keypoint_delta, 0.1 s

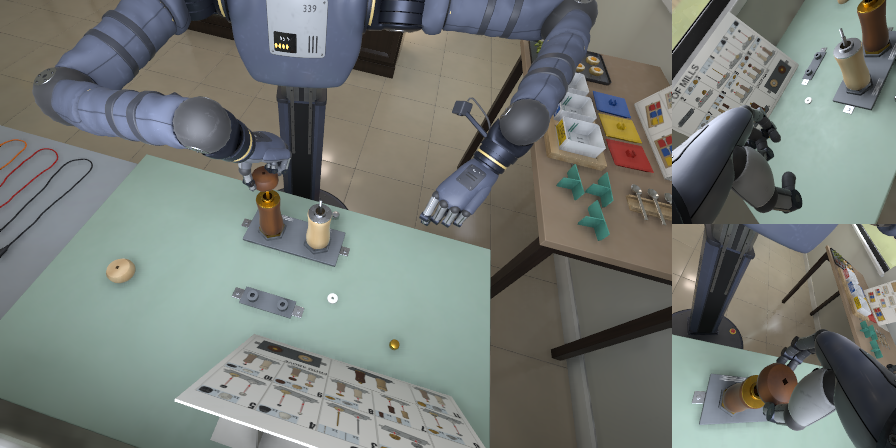R -100 500 441, 0 100 -1, 63 1 78, 48, tips 16 14 124, 24 77 125, 6 77 125, -10 43 56, -22 42 51. L 251 519 379, 0 100 0, 76 0 66, 25, tips 16 -19 107, 16 -75 107, 6 -43 74, -10 -41 66, -21 -39 60. Base. Camera 711, 7 83 55, 100 -9 0

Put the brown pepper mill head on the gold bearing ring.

R500512500509500511491500488t502522496i499489498m500490497r500500500l500500500 L501500500t500500500i500500500m500500500r500501499l500500500 B500500500
